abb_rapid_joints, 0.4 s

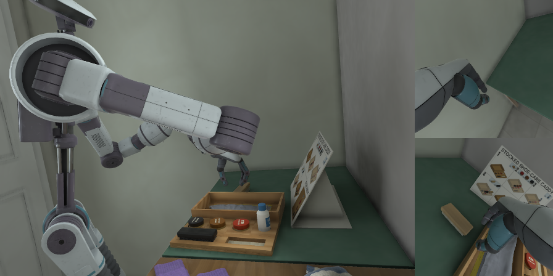R joints 73 27 -93 112 29 -101 114, 577 4 97, 0 0 -100, 88 -48 0, 48, tips 21 24 153, 30 92 155, 6 92 155. L joints 20 43 -7 118 24 -88 39, 609 392 181, 0 0 -100, -95 -31 0, 0, tips 22 -44 153, 25 -72 155, 8 -54 93. Torso joints 560. Base. Camera 72 -1059 475, 36 92 -15, 92 -38 -13
T_ROB_R: MoveAbsJ [72.8,26.8,-93.3,111.6,29.2,-100.7,113.8], vmax, fine, tool0;
T_ROB_R: g_MoveTo 48.1;
T_ROB_R: Set_thumb [21.3,23.9,153.3];
T_ROB_R: Set_index [30.0,92.4,154.6];
T_ROB_R: Set_middle [6.2,92.4,154.7];
T_ROB_L: MoveAbsJ [20.4,42.6,-7.3,118.0,24.4,-88.3,39.1], vmax, fine, tool0;
T_ROB_L: g_MoveTo 0.0;
T_ROB_L: Set_thumb [21.6,-44.0,153.0];
T_ROB_L: Set_index [24.7,-72.1,155.4];
T_ROB_L: Set_middle [8.4,-54.1,93.1];
Set_torso [559.5];
Set_base [0.0,0.0,0.0];

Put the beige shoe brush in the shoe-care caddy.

T_ROB_R: MoveAbsJ [71.7,15.4,-88.4,94.6,32.5,-107.3,121.5], vmax, fine, tool0;
T_ROB_R: g_MoveTo 47.9;
T_ROB_R: Set_thumb [21.4,24.1,153.3];
T_ROB_R: Set_index [30.0,92.5,154.6];
T_ROB_R: Set_middle [6.3,92.5,154.7];
T_ROB_L: MoveAbsJ [20.3,42.6,-7.2,118.0,24.4,-88.2,39.1], vmax, fine, tool0;
T_ROB_L: Set_thumb [21.7,-43.6,153.7];
T_ROB_L: Set_index [24.7,-72.3,155.4];
T_ROB_L: Set_middle [8.4,-54.2,93.2];
Set_base [-0.1,-0.1,0.0];
